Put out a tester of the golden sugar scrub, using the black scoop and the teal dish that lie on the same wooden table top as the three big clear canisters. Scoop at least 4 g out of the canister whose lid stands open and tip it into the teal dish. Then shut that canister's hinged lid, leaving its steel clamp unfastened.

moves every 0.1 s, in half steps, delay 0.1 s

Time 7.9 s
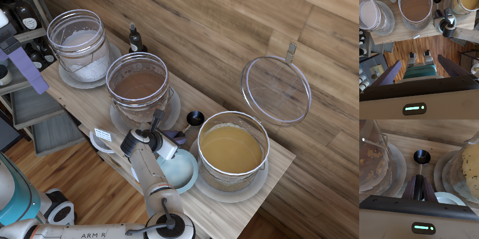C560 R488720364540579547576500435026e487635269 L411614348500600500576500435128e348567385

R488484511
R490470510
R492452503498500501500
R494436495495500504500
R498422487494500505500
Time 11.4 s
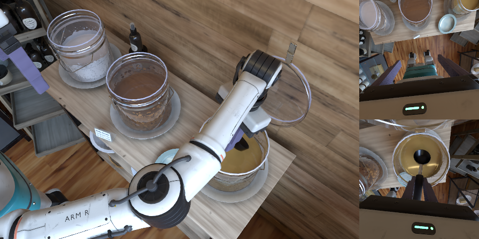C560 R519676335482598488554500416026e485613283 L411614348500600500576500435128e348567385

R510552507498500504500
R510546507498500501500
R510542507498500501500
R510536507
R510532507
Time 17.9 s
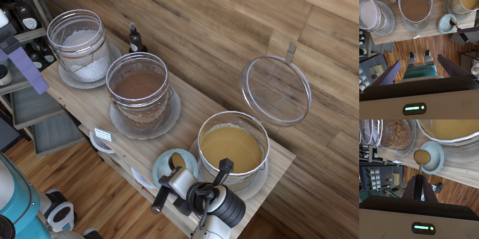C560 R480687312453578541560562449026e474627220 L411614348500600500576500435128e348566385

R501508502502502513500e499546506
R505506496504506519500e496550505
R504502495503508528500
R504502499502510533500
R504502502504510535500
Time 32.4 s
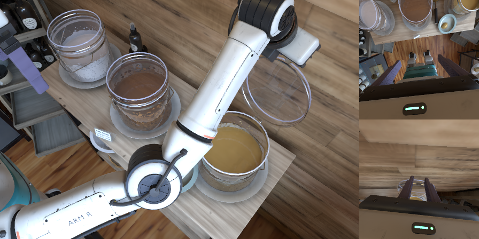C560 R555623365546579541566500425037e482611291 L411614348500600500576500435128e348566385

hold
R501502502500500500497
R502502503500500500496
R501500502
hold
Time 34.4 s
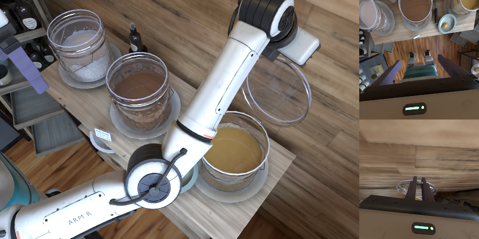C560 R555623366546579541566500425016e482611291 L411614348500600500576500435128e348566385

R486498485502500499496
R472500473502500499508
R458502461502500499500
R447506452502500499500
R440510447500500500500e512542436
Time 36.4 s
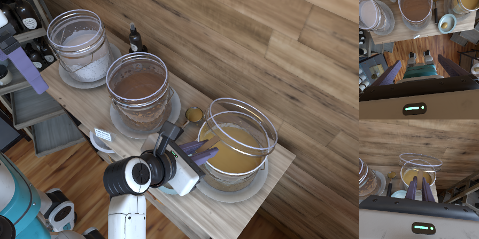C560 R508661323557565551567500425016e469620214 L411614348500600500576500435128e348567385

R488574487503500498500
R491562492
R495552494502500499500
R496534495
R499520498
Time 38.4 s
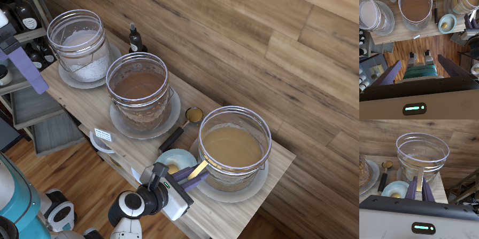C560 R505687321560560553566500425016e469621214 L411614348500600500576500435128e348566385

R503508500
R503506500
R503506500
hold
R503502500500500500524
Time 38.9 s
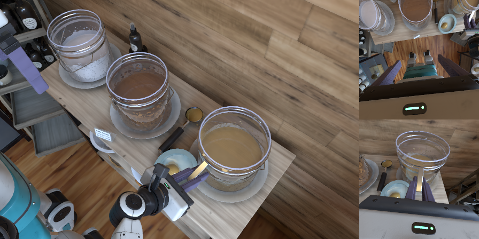C560 R505689321560560553566500425016e470622215 L411614348500600500576500435128e348566385

hold
hold
hold
hold
hold
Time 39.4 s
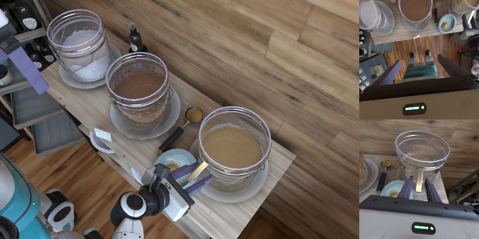C560 R506689321560560553566500425040e470622215 L411614348500600500576500435128e348566385

hold
hold
R499492498500500503523
R498484497498500504538
R496468495493500508500
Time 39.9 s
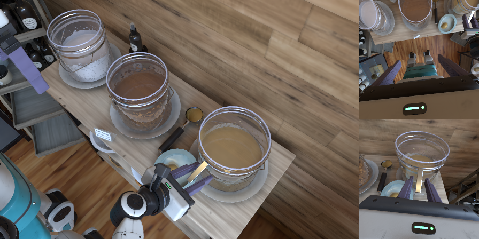C560 R505688321559561553566500425041e470621215 L411614348500600500576500435128e348566385

R494454495490500510537
R491440492488500514500
R490428490485500516511
R487420490483500518500
R486420491484500519500
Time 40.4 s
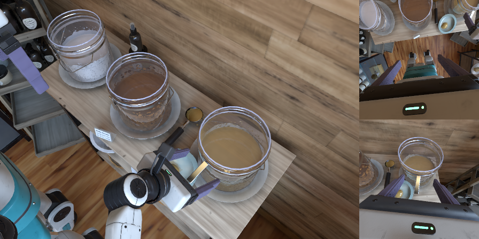C560 R503672318551573545566500425100e468617213 L411614348500600500576500435128e348566385

R488426491486500518500
R488436491486500515500
R492454493490500510500
R498472497495500506500
R499488498
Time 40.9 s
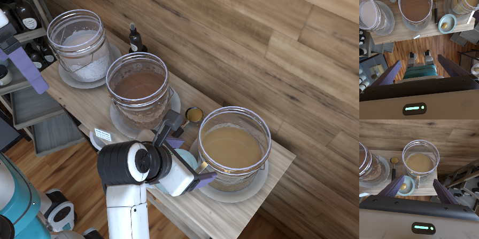C560 R500654316540584536567501425100e476628223 L411614348500600500576500435128e348566385

R499498498498500501500
hold
hold
hold
hold
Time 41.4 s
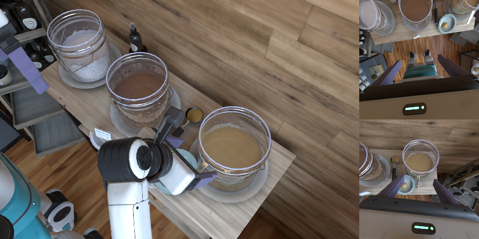C560 R500653316539585536567500426100e476629224 L411614348500600500576500435128e348566385

hold
hold
hold
hold
hold
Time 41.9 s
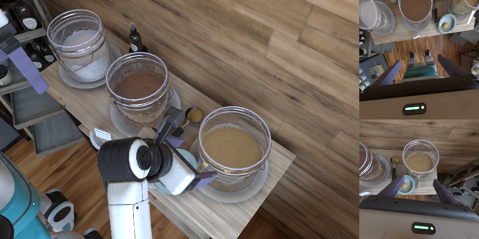C560 R500654316539585536567500425100e476629224 L411614348500600500576500435128e348566385

hold
hold
hold
hold
hold
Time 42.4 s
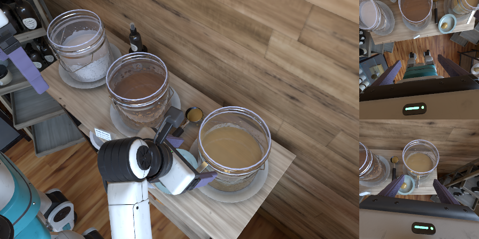C560 R500654316539585536567500425100e476629224 L411614348500600500576500435128e348566385

done
